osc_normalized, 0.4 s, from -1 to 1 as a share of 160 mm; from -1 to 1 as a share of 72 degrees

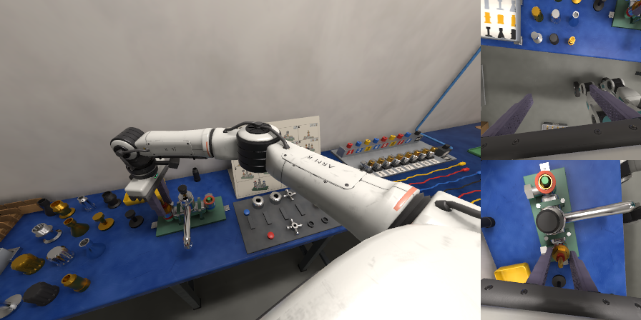R 547 25 99, 0 0 -100, -83 56 0, 39. L 320 360 311, 0 0 -100, 0 -100 0, 128. Base. Head -30 40. Camera 144 -42 572, 66 -38 -64, -50 -87 0

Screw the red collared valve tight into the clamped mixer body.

[0.002, -0.002, 0.003, -0.001, -0.001, 0.696, 0.40, 0.000, 0.000, 0.000, 0.000, 0.000, 0.000, -1.00, 0.000, 0.000, 0.000, 0.000, 0.000]
